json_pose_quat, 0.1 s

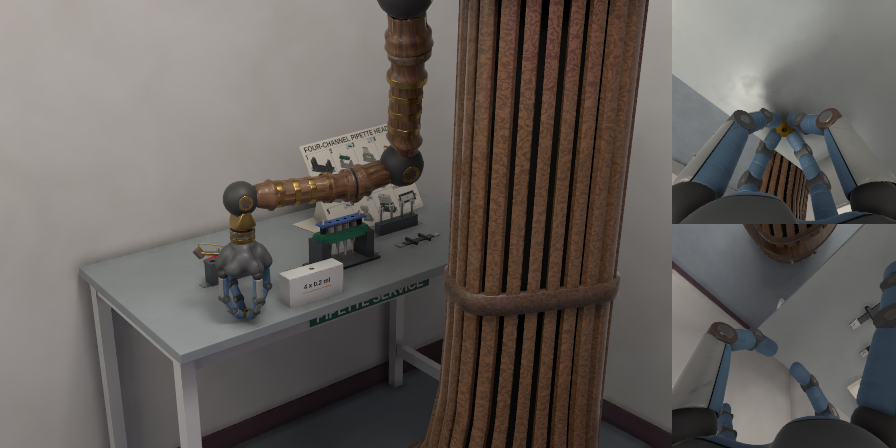R 471 -204 169, 0 -1 -100, 91 42 0, 32, tips 0 -25 163, 146 0 157, 0 26 163, -146 0 157. L 142 609 26, -1 0 -100, 91 41 0, 19, tips 0 20 179, 19 1 179, 1 -18 179, -19 0 178. Base. Camera -1631 800 909, 91 -21 -35, -23 -97 -1
{"right": {"position": [0.471, -0.204, 0.169], "rotation": [0.003, 0.539, 0.842, -0.003], "gripper": 0.032, "thumb": [0.000, -0.025, 0.163], "index": [0.146, 0.000, 0.157], "middle": [0.000, 0.026, 0.163], "ring": [-0.146, 0.000, 0.157]}, "left": {"position": [0.142, 0.609, 0.026], "rotation": [0.003, -0.541, -0.841, 0.001], "gripper": 0.019, "thumb": [0.000, 0.020, 0.179], "index": [0.019, 0.001, 0.179], "middle": [0.001, -0.018, 0.179], "ring": [-0.019, 0.000, 0.178]}, "base": [0.000, 0.000, 0.000]}

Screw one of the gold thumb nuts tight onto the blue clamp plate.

{"right": {"position": [0.471, -0.205, 0.169], "rotation": [0.002, 0.539, 0.842, -0.002], "index": [0.145, 0.000, 0.158], "ring": [-0.147, 0.000, 0.157]}, "left": {"position": [0.146, 0.605, 0.062], "rotation": [0.002, -0.539, -0.842, 0.002], "gripper": 0.004, "thumb": [0.000, 0.011, 0.174], "index": [0.003, 0.000, 0.171], "middle": [0.000, -0.003, 0.171], "ring": [-0.006, 0.000, 0.171]}}
